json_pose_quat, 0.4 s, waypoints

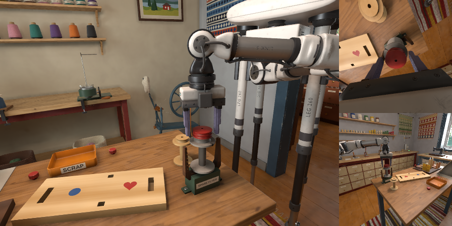R 709 4 182, -1 1 -100, -75 66 1, 69. Base. Camera 1096 280 385, -66 -69 -30, -71 70 -5
{"arm": {"position": [0.709, 0.004, 0.182], "rotation": [0.002, 0.410, -0.912, -0.004], "gripper": 0.069}, "base": [0.000, 0.000, 0.000]}

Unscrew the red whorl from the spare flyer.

{"arm": {"gripper": 0.043}}
